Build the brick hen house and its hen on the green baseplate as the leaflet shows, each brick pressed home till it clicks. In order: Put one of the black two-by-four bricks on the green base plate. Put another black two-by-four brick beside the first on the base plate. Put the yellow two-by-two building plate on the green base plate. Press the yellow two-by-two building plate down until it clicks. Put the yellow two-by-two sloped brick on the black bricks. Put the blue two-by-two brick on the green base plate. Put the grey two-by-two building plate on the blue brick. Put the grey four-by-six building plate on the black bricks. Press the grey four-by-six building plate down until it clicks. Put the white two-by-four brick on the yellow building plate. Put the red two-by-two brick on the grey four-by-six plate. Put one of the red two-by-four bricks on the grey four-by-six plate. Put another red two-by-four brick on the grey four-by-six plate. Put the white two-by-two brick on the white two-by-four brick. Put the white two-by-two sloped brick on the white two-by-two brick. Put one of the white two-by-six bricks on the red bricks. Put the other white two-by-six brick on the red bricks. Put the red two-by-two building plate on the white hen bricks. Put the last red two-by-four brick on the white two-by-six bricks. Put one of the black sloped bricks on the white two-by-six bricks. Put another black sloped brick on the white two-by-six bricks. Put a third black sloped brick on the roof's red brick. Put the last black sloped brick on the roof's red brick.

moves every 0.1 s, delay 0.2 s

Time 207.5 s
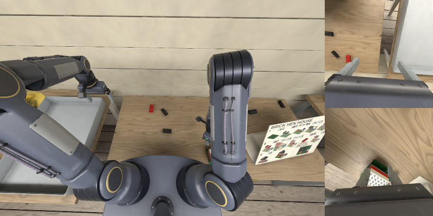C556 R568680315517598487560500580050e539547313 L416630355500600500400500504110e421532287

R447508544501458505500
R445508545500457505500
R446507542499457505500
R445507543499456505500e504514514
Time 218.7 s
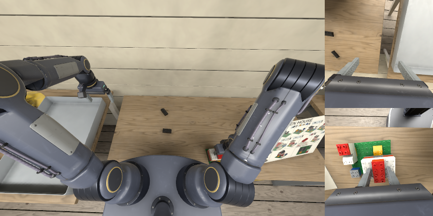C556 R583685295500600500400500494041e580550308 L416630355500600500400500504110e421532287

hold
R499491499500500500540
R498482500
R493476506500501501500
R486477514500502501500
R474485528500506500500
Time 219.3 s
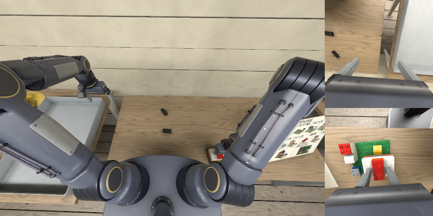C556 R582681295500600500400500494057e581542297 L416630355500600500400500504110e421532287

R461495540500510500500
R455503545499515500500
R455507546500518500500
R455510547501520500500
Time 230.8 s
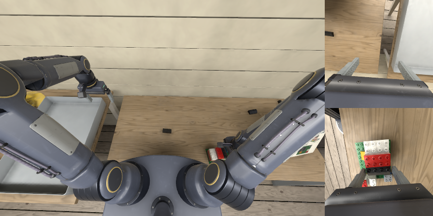C556 R591685296500600500494500600073e592548296 L416630355500600500400500504110e421532287

hold
hold
R500492499500500500509
R499482500
R494470502500499500500
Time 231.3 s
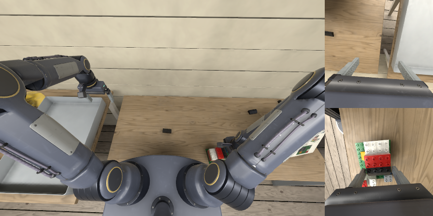C556 R591685296500600500494500600073e591547296 L416630355500600500400500504110e421532287

R487464506500496500500
R471470514500490500500e465475484
R456484521500483500500e465487503
R447498526500476500500e463498523
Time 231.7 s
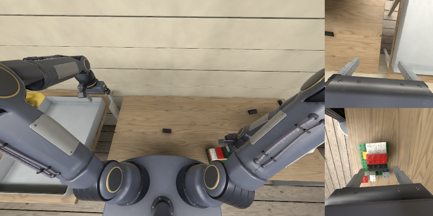C556 R589674297500600500491500600082e583538288 L416630355500600500400500504110e421532287

R444508528500471500500
R445514528500469501500
R446516527500469501500
R445518527500469501500
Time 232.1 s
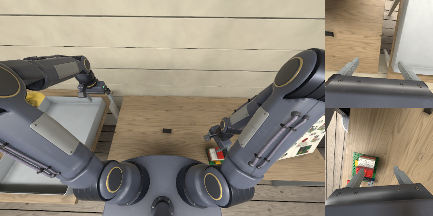C556 R566673309501600499455501589082e563537299 L416630355500600500400500504110e421532287

R445518527501469501500
R445518527501469501500
R445518528501469501500
R446518528500470501500
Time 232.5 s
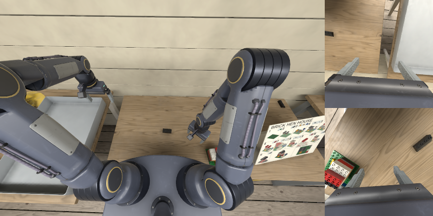C556 R543680321500600500421501561082e545545311 L416630355500600500400500504110e421532287

R446517528500471501500
R448517526500477500500
R453515523501484500500
R466511517501492501500
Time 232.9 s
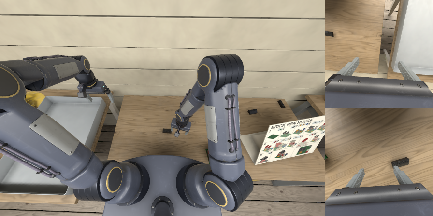C556 R521688334500600499403500522082e532555318 L416630355500600500400500504110e421532287

R479506510500497501500
R492502504
R498500501
hold
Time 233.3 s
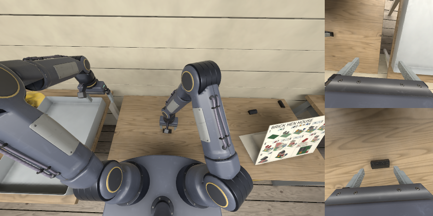C556 R508692340500600499401500512082e527560321 L416630355500600500400500504110e421532287

hold
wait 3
R502500499
hold
hold
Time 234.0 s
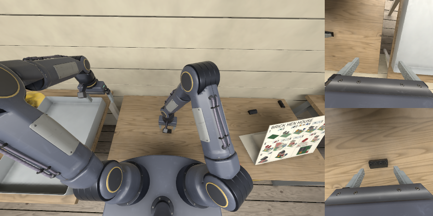C556 R508692340500600500401500512082e527560321 L416630355500600500400500504110e421532287

hold
R500506498500499500500
R500513497500498500500
R501519497
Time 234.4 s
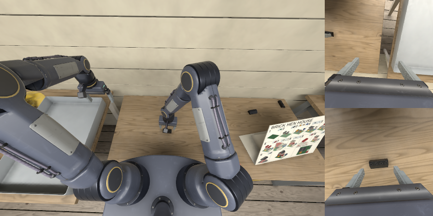C556 R508692340500600500401500512082e527560321 L416630355500600500400500504110e421532287

R501520498501499500500
R501516499
R501511500
R501505500
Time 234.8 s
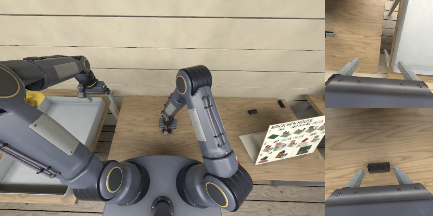C556 R508701340500600500400500510082e523567324 L416630355500600500400500504110e421532287

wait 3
R501499499500500500460
R501499499500500500460
R501499499500500500460
hold
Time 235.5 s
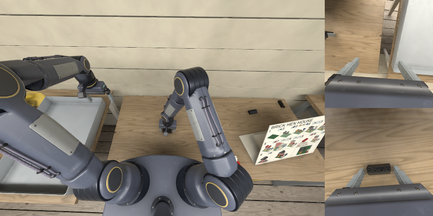C556 R508702340500600500400500510082e523568325 L416630355500600500400500504110e421532287

R500500499500500500460
R500500499500500500460
R501500499500500501490
R501500499500500501490
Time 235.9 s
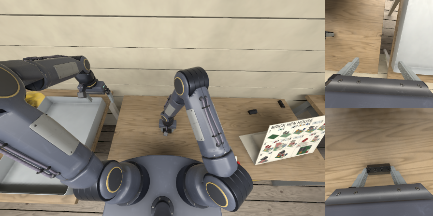C556 R508702340500600500400500510062e522568325 L416630355500600500400500504110e421532287

R501500499500500500490
hold
hold
hold
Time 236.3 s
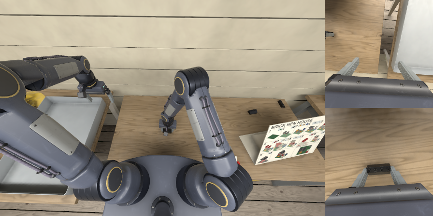C556 R508702340500600500400500510062e523568325 L416630355500600500400500504110e421532287

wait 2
R501493499
R500484499500498500500
R496471496500487500500
R491462492500475500500
R485459488500465500500e520472486
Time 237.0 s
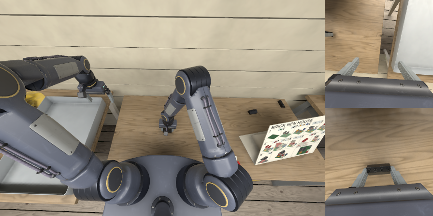C556 R508698340500600500400500507062e525563322 L416630355500600500400500504110e421532287

R480460485500459500500e520475487
R479463484499459500500e516480488
R479466484499463500500e513483488
R483475486500475500500e509489491
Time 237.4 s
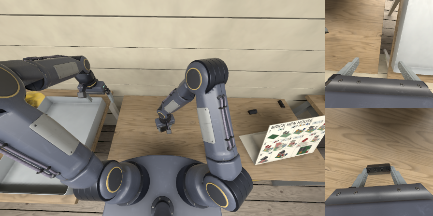C556 R502683336500600500407500463062e530554317 L416630355500600500400500504110e421532287

R489483490500488500500e504493494
R495491495
R499497498
R501500499500500501500
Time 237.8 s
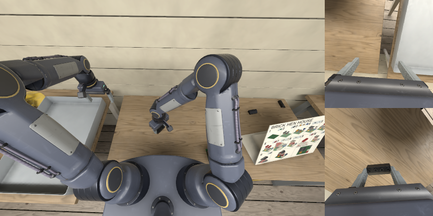C556 R494671330500600500428500431062e534548313 L416630355500600500400500504110e421532287

R501500499
hold
hold
hold
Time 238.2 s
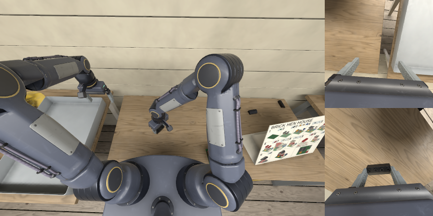C556 R494671330500600500428500430062e534548313 L416630355500600500400500504110e421532287

B500498500
B498491500
B496481500
B493471500
B491462501
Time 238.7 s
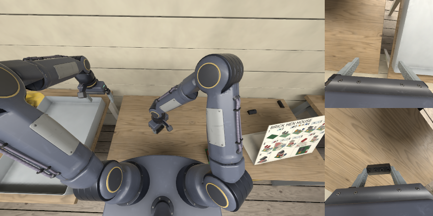C556 R494672330500600500428500431062e535548313 L417631355500600500400500504110e422532287

B489454501
B488447501
B487441500
B486435501
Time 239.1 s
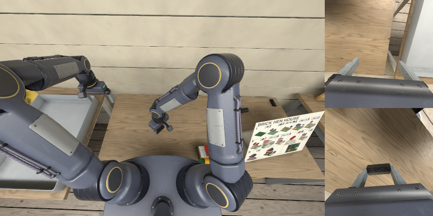C556 R494671330500600500428500431062e535548313 L417630355500600500400500504110e422532287

B485432501
B485431501
B484430500
B485432500
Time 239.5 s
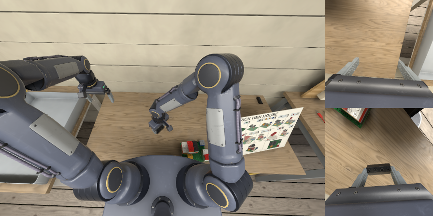C556 R494671330500600500428500431062e531548314 L416630355500600500400500504110e418532288

B485436500
B486439501
B488445501
B489451501
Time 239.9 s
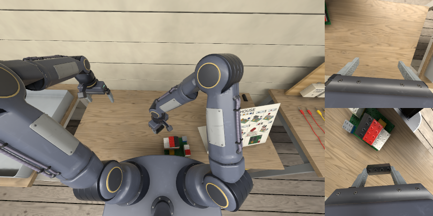C556 R494671330500600500428500431062e534548313 L416630355500600500400500504110e421532287

B491460500
B493468500
B495477500
B497487500
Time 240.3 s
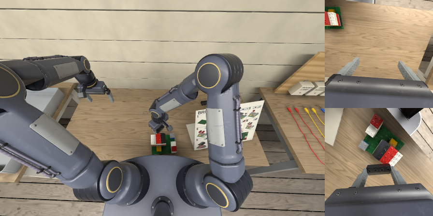C556 R493671330499600500428500431062e534548313 L416630355500600500400500504110e421532287

hold
hold
hold
hold
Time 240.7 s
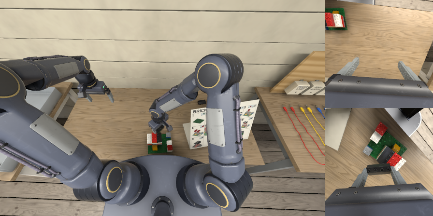C556 R494671330500600500428500431062e534548313 L416630355500600500400500504110e421532287

hold
R494498494500494500500
R486497489500485500500
R478496484501470500500
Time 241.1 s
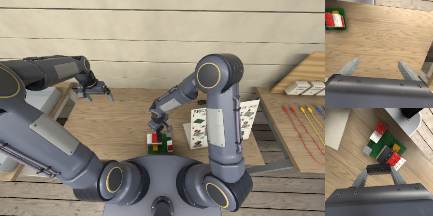C556 R494671330500600500428500430062e534548313 L416630355500600500400500504110e421532287

R475496482501457500500
R474503481500452500500
R477511483500455500500
R486516489500471501500
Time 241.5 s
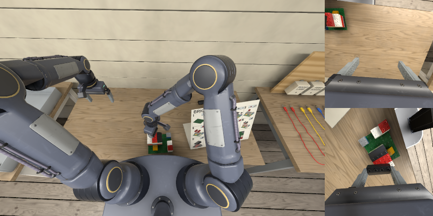C556 R482671323500600500478500402062e530550314 L416630355500600500400500504110e421532287

R494517494500487501500
R500511498500497500500
R501505499
hold
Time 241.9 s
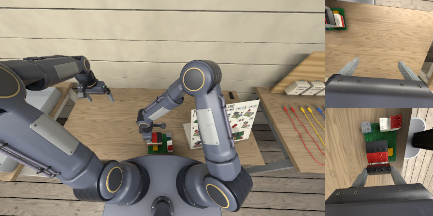C556 R478677320500600500506500400062e525555317 L416630355500600500400500504110e421532287

hold
R500501500
R499503500
R499507500
R500510499
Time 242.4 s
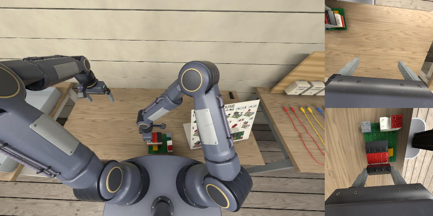C556 R478678320500600500505500400062e524556317 L416630355500600500400500504110e421532287

R501510499
R502509499
R502506499
R502504499
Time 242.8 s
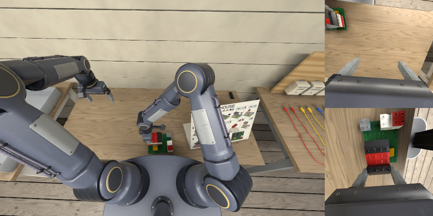C556 R478682320500600500505500400062e522559318 L416630355500600500400500504110e421532287

R501503499
R501503499
hold
hold
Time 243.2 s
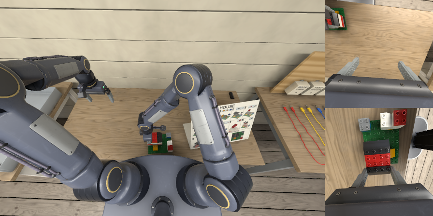C556 R478684321500600500505500400062e521559319 L416630355500600500400500504110e421532287

R501507499
R501512499
R501514499
R501514499
hold
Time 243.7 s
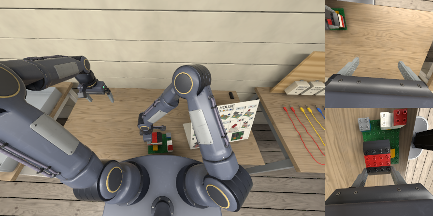C556 R478685321500600500505500400062e520560319 L416630355500600500400500504110e421533288

R501512499
R501507499
R501503499
R501501499
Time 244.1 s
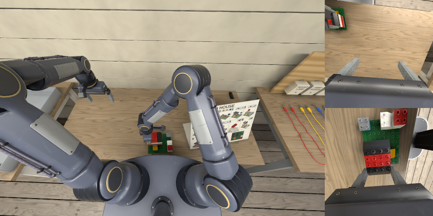C556 R478685321500600500505500400062e520560319 L416630355500600500400500504110e421533288

hold
hold
hold
R501501499500500500511
hold
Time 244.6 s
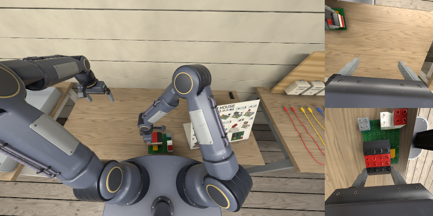C556 R478684321500600500505500400062e521560319 L416630355500600500400500504110e421532287

hold
hold
hold
hold
hold
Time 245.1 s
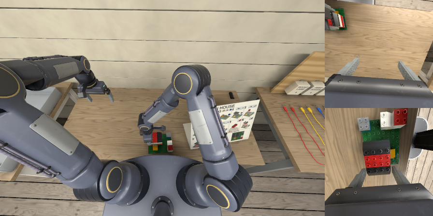C556 R478685320500600500505500400073e520560319 L416630355500600500400500504110e421532287

hold
R501491499500500500509
R502481500
R507466504500501501500
R515456511500503501500
R529457522500506500500
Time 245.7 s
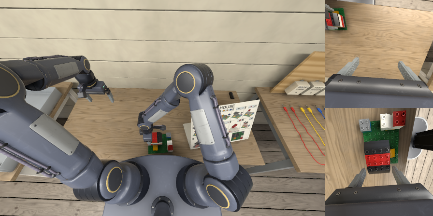C556 R479680321500600500505500400074e526555317 L416630355500600500400500504110e421532287

R542467531500509499500
R550477538500514500500
R552485540500518500500
R553490541500520500500
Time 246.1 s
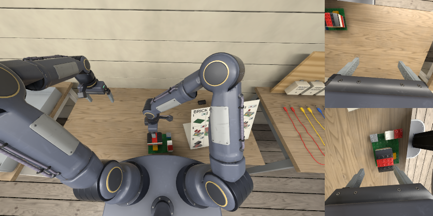C556 R492664331500600500495500400082e545547314 L416630355500600500400500504110e421532287

R553492541500521500500
R554493541500521500500e534504500
R553494541500521500500
R552494541500521500500
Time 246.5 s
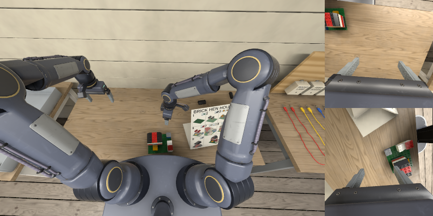C556 R514660348499600500466500406082e561547313 L416630355500600500400500504110e421532287

R552494540500521499500
R553493541500521499500
R553493541500521500500
R552494541501520500500
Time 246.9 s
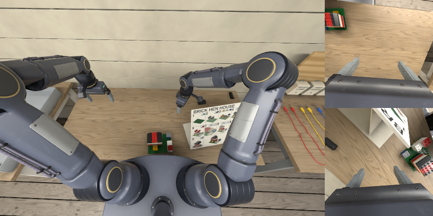C556 R536657365500600500439500421082e570550313 L416630355500600500400500504110e421532287

R552494541501520500500
R553497541500521499500
R552503540500521500500
R548516537501521500500
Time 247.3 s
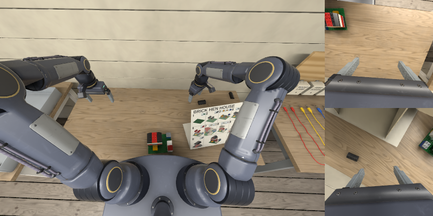C556 R556655380499600500421499439082e575555316 L416630355500600500400500504110e421532287

R543528534501520500500
R534543527500518499500
R524555519501515499500
R514561510501512499500
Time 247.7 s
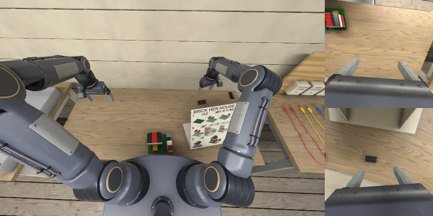C556 R577661396499600500406499466082e578570324 L416630355500600500400500504110e421532287

R506558504501508500500
R500542501
R499528500
R500512500
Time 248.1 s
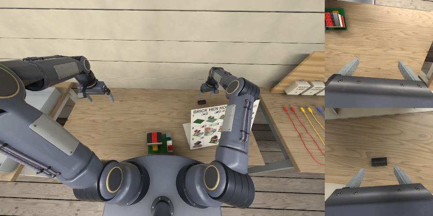C556 R584687401499600500401499484082e578593332 L416630355500600500400500504110e421532286

hold
hold
hold
hold
